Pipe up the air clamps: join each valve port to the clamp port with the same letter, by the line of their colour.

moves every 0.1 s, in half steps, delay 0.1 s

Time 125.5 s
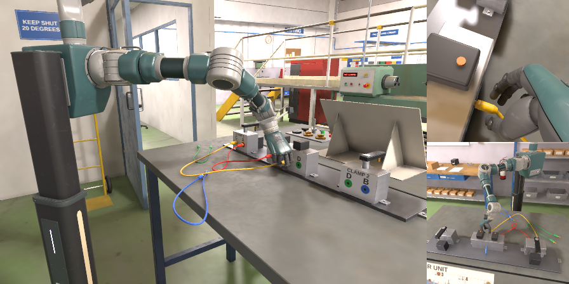C515 R565590503512593536535530411024t515527624i524566625m506566625r490541563l478540557e506498451

R496498501500502500500t500504500i500496500m500497500
R496496505498506499500m500496500
R498496508498506499500t500504500m500496500
R497496503500504500500t500503500i500496500m500496500
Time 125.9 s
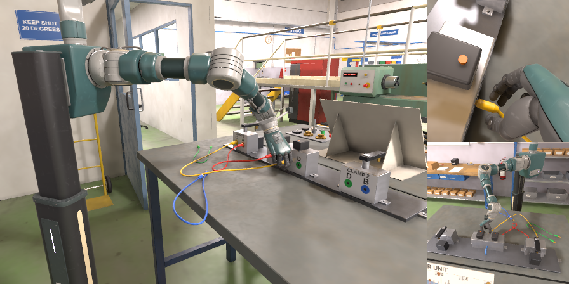C515 R565590504513593535533529410017t515530624i524563625m506563625r490540566l478539560e507498453

Rt500503500i500496500m500496500
Rt500503500i500496500m500496500
Rt500503500i500496500m500495500
Rt500504500i500501500m500495500
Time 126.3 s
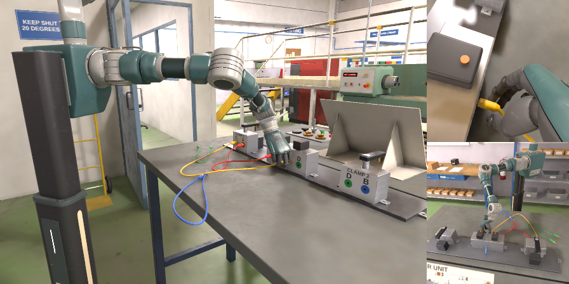C515 R565590504513593535532529410011t515534624i524560625m506558625r490540566l478539560e507498452

Rt500499500i500501500m500495500
Rm500495500
R498498499t500507498i499495499m500498498l501500499
Rt501515496i498492498m500495497r500500497l501500497
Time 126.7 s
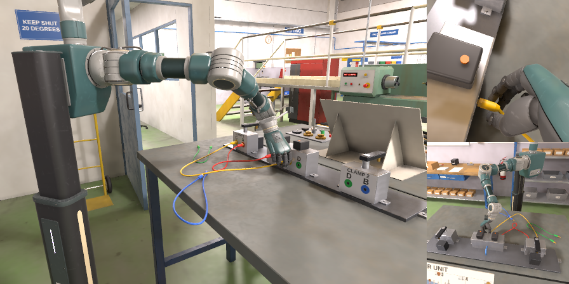C515 R565590504513593535532529410008t515533624i524560625m506553626r490540566l478539560e507498452

Ri499492498m500496497
Rt502516495i499491497m499494497r500500497l501500497
R499496498498496501500t502519493i498489496m499492496r500500497l501501497
R503494497496490507500t502520492m499491495r500500497
